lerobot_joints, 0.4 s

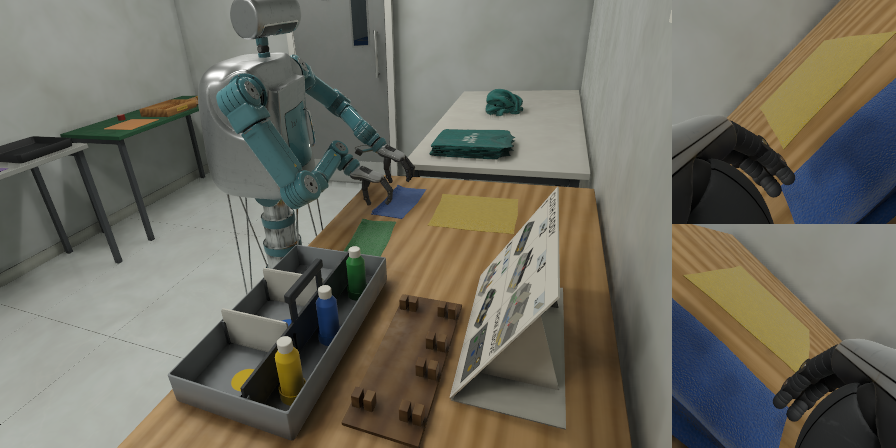R joints 33 8 -80 103 -21 -101 88, 385 2 44, 22 -5 -97, 95 -23 23, 59, tips 15 4 124, 21 78 125, 4 78 125. L joints 32 54 -67 117 2 -50 64, 438 193 50, 20 -5 -98, -94 27 -21, 58, tips 15 -6 124, 21 -78 125, 4 -78 125. Torso joints 377. Base. Camera 610 -1400 678, -24 86 -45, 97 22 -9
{"right_j1.pos": 32.6, "right_j2.pos": 8.0, "right_j3.pos": -79.9, "right_j4.pos": 102.6, "right_j5.pos": -21.3, "right_j6.pos": -101.2, "right_j7.pos": 88.0, "right_grip.pos": 62, "right_thumb_x.pos": 14.8, "right_thumb_y.pos": 4.2, "right_thumb_z.pos": 124.1, "right_index_x.pos": 21.4, "right_index_y.pos": 78.3, "right_index_z.pos": 125.1, "right_middle_x.pos": 3.8, "right_middle_y.pos": 78.2, "right_middle_z.pos": 124.9, "left_j1.pos": 32.3, "left_j2.pos": 53.9, "left_j3.pos": -66.5, "left_j4.pos": 117.4, "left_j5.pos": 2.5, "left_j6.pos": -49.6, "left_j7.pos": 64.3, "left_grip.pos": 60, "left_thumb_x.pos": 15.2, "left_thumb_y.pos": -5.7, "left_thumb_z.pos": 124.2, "left_index_x.pos": 21.3, "left_index_y.pos": -78.3, "left_index_z.pos": 125.5, "left_middle_x.pos": 4.0, "left_middle_y.pos": -78.4, "left_middle_z.pos": 125.2, "t1.pos": 377.3, "forward.pos": 0.0, "left.pos": 0.0, "turn_left.pos": 0.0}

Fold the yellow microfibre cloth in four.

{"right_j1.pos": 39.7, "right_j2.pos": 10.7, "right_j3.pos": -68.1, "right_j4.pos": 106.9, "right_j5.pos": -4.2, "right_j6.pos": -102.4, "right_j7.pos": 77.3, "right_grip.pos": 51, "right_thumb_x.pos": 14.8, "right_thumb_y.pos": 14.3, "right_thumb_z.pos": 124.1, "right_index_x.pos": 21.5, "right_index_y.pos": 78.3, "right_index_z.pos": 125.1, "right_middle_x.pos": 3.9, "right_middle_y.pos": 78.4, "right_middle_z.pos": 124.8, "left_j1.pos": 54.7, "left_j2.pos": 52.1, "left_j3.pos": -72.9, "left_j4.pos": 106.6, "left_j5.pos": 40.9, "left_j6.pos": -46.1, "left_j7.pos": 34.2, "left_grip.pos": 50, "left_thumb_x.pos": 15.3, "left_thumb_y.pos": -14.6, "left_thumb_z.pos": 124.2, "left_index_x.pos": 21.0, "left_index_y.pos": -79.1, "left_index_z.pos": 125.9, "left_middle_x.pos": 3.9, "left_middle_y.pos": -78.4, "left_middle_z.pos": 125.2, "t1.pos": 377.8, "forward.pos": 0.1, "left.pos": -0.3, "turn_left.pos": 0.0}
